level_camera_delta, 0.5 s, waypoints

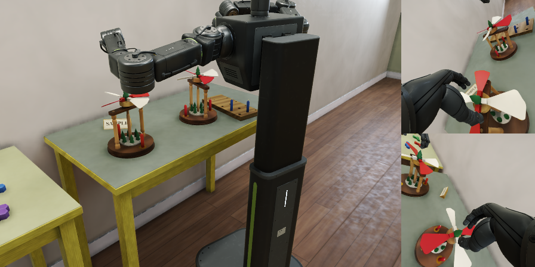R 25 319 1538, 0 100 0, -97 0 26, 25, tips 13 20 104, 20 58 105, 5 59 105, -9 33 55, -18 33 49. L -285 371 1228, 0 100 1, 3 1 -100, 63, tips 13 -2 105, 20 -77 105, 6 -77 105, -8 -34 55, -18 -33 50. Base. Camera 1521, 0 44 90, 100 0 0

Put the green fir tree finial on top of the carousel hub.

R500500500500500500501t500500500m500500500l500500500 L522478479500493499496t500499500i500501500m500502500r500500500l500500501 B500500500
